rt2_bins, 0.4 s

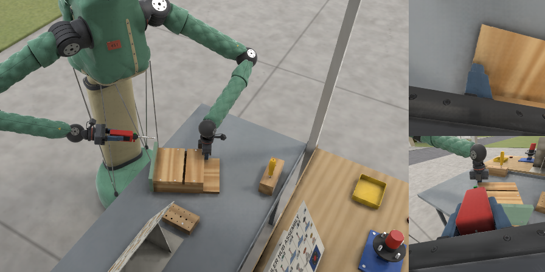R 433 -197 236, 46 87 -19, 89 -43 15, 42. L 639 168 36, 0 0 -100, 80 -61 0, 0. Base. Camera 1763 -688 1612, -57 42 -71, 58 81 2

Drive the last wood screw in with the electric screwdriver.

0 141 130 128 118 127 135 181 128 128 128 128 128 128 255 128 128 128
